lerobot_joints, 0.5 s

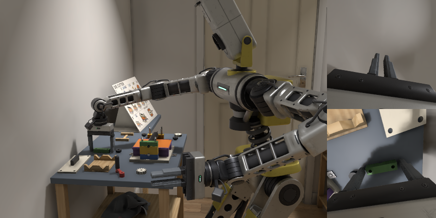R joints 74 41 -81 55 -99 82 -53, 561 -352 16, 0 0 -100, 92 -39 0, 92. L joints 54 96 -96 132 -58 -53 43, 428 369 169, 100 0 0, 0 0 100, 13. Torso joints 375. Base. Camera 549 1114 511, -19 -96 -21, -98 19 -2
{"right_j1.pos": 74.1, "right_j2.pos": 40.8, "right_j3.pos": -80.5, "right_j4.pos": 55.2, "right_j5.pos": -99.3, "right_j6.pos": 82.4, "right_j7.pos": -53.3, "right_grip.pos": 84, "left_j1.pos": 53.9, "left_j2.pos": 96.4, "left_j3.pos": -96.4, "left_j4.pos": 132.1, "left_j5.pos": -57.7, "left_j6.pos": -53.0, "left_j7.pos": 42.8, "left_grip.pos": 12, "t1.pos": 374.6, "forward.pos": 0.0, "left.pos": 0.0, "turn_left.pos": 0.0}

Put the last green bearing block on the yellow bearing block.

{"right_j1.pos": 74.1, "right_j2.pos": 40.9, "right_j3.pos": -80.5, "right_j4.pos": 55.2, "right_j5.pos": -99.3, "right_j6.pos": 82.4, "right_j7.pos": -53.4, "right_grip.pos": 32, "left_j1.pos": 53.9, "left_j2.pos": 96.4, "left_j3.pos": -96.4, "left_j4.pos": 132.1, "left_j5.pos": -57.7, "left_j6.pos": -53.0, "left_j7.pos": 42.8, "left_grip.pos": 12, "t1.pos": 374.6, "forward.pos": -0.1, "left.pos": 0.0, "turn_left.pos": 0.0}
